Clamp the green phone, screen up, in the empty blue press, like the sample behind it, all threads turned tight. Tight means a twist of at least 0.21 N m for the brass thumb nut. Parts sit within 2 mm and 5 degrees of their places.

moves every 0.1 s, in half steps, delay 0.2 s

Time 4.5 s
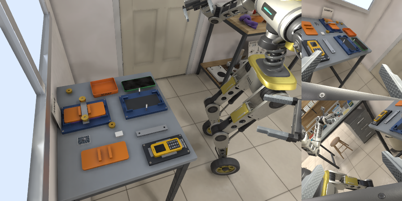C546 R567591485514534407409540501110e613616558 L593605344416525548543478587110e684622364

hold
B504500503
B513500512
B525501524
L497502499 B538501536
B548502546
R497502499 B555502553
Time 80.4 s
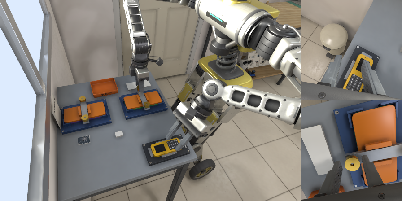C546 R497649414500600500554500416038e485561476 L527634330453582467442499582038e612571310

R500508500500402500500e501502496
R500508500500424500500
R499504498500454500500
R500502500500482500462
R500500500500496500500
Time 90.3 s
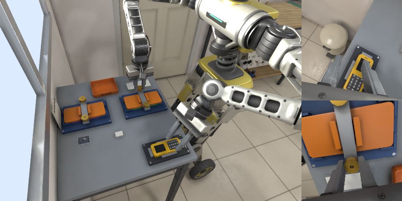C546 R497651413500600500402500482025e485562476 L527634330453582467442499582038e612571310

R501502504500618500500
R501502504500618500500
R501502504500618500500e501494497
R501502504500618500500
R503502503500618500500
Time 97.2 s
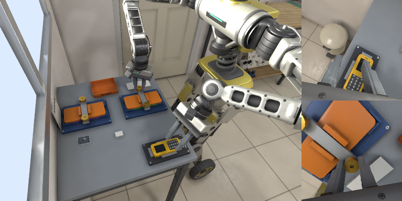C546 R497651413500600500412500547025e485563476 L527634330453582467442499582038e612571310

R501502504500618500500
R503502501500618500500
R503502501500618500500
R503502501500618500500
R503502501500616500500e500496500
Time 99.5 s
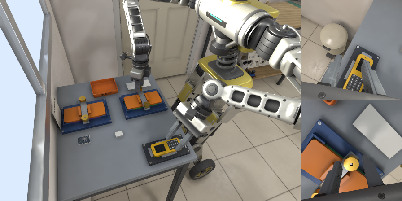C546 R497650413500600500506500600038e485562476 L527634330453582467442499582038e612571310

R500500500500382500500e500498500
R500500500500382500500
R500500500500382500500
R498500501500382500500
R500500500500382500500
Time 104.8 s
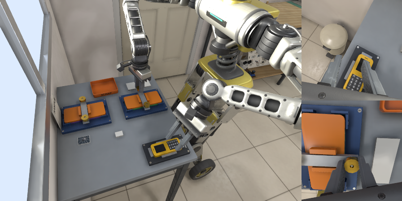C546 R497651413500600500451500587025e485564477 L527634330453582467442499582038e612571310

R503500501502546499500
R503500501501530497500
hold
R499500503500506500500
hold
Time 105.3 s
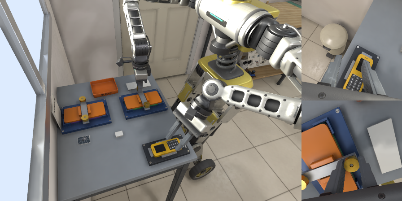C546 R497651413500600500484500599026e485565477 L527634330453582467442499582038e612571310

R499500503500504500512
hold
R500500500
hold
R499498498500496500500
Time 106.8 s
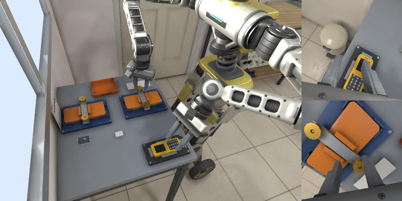C546 R500647407500600500400500510038e486563471 L527634330453582467442499582038e612571310

R511502469500392500500e506504473
R511502469500394500500e507506470
R511502469500394500500e508506472
R509502470500394500500e507508477
R509502470500394500500e508510474
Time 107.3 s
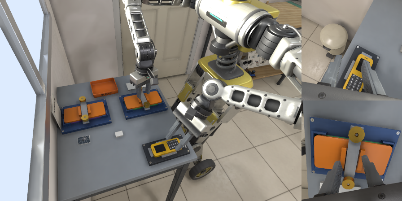C546 R502647398500600500439500421038e487566463 L527634330453582467442499582038e612571310

R512502471500394500500e510510472
R512502471499394498500e510506474
R510502472499394498500
R507508477500398500500
R505512484498406501500
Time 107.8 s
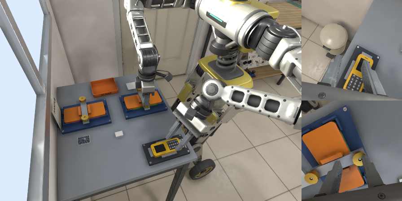C546 R505648390500600500534500406038e490568456 L527634330453582467442499582038e612571310

R506516492500426500500
R501516497500448500500
R498508501500474500500
R498502501500492500462
hold
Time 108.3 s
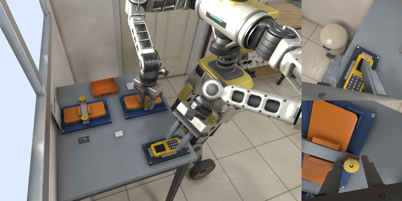C546 R506651388500600500581500441038e491571454 L527634330453582467442499582038e612571310

hold
hold
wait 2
R500500500500546500500
R500500500500590500500
R500500500500606500500
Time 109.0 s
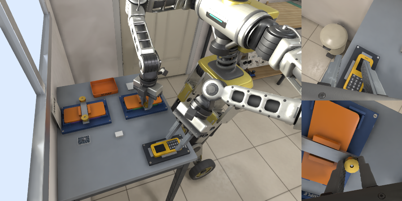C546 R506651388500600500573500432025e491571454 L527634330453582467442499582038e612571310

R500500500500608500500
R500500500500608500500e501488496
R500500500500608500500
R500498500500608500500
R500498500500608500500
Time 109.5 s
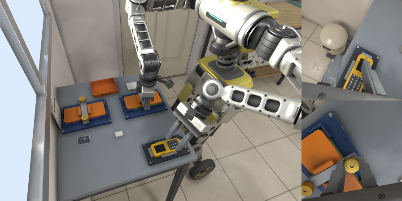C546 R506651388500600500482500402025e491569453 L527634330453582467442499582038e612571310

R501498502500608500500
R501498502502608499500
R501498502502608499500
R501498502502606499500
R501498502502596499500
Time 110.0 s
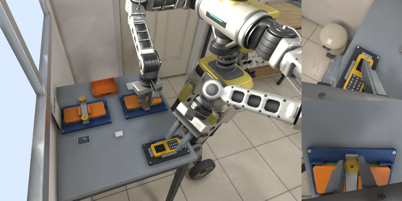C546 R506651388500600500407500462025e491569453 L527634330453582467442499582038e612571310

R501498502500586500500
R501498502500574500500
R501498502500564500500
R501498502500560500500
R501498502500558500500
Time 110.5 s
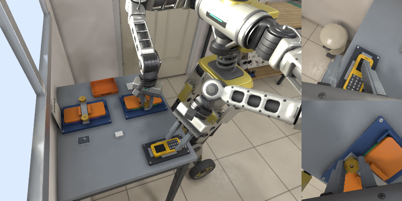C546 R506651388500600500407500536025e491569453 L527634330453582467442499582038e612571310

R501498502502556499500
R501498502502556499500e503490495
R501498502500556500500
R501498502500558500500
R501498502500558500500
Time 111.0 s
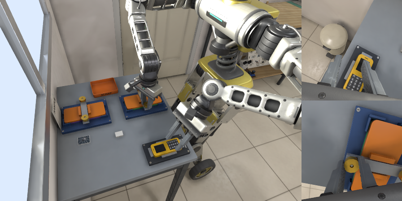C546 R506651388500600500435500576025e492567452 L527634330453582467442499582038e612570310

R500498500500558500500
R498498501500554500500
R498498501500546500500
R498498501500530500500
hold
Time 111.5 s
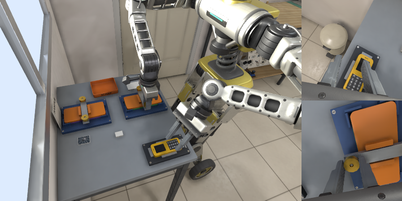C546 R506651388500600500476500597027e492567452 L527634330453582467442499582038e612571310

hold
R500500500500500500523
hold
hold
R500500500
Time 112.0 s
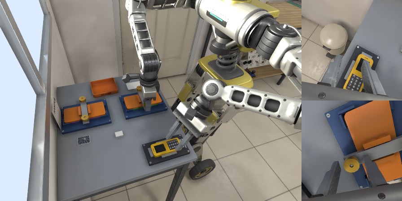C546 R506651388500600500481500598050e492567452 L527634330453582467442499582038e612570310

R500496500
R501478502
R501456504
R500446513492500507500
R496444527483500512500
R493448544471500520500
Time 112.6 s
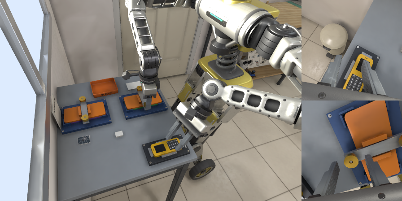C546 R506645388499600499481501598050e491561456 L527634330453582467442499582038e612570310

R493452557462500527500
R497458562462500527500
R499462557465500522500
R501470542474500517500e499486568
R500478527483500512500e502492544
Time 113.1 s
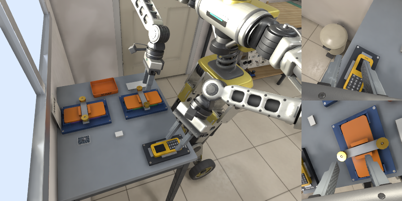C546 R505631402478593469478526594050e487550480 L527634330453582467442499582038e612571310

R500490513492500507500e500498521
hold
hold
hold
hold
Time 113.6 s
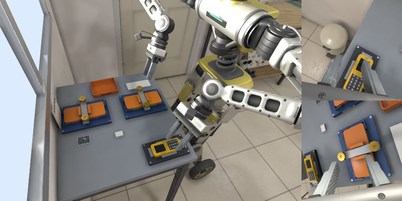C546 R505627407472586459476536590050e487549486 L527634330453582467442499582038e612571310

hold
hold
hold
hold
hold
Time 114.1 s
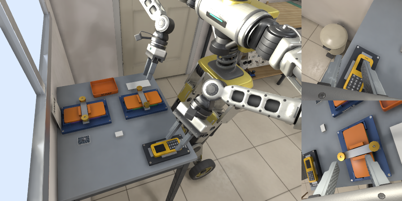C546 R505627407472587459476535590050e487549486 L527634330453582467442499582038e612571310

hold
hold
hold
hold
hold
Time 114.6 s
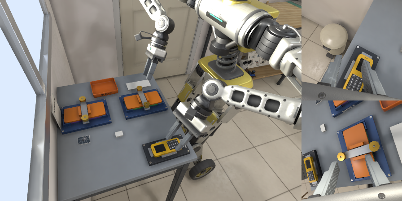C546 R505627407472587459476535590050e487549485 L527634330453582467442499582038e612571310

done
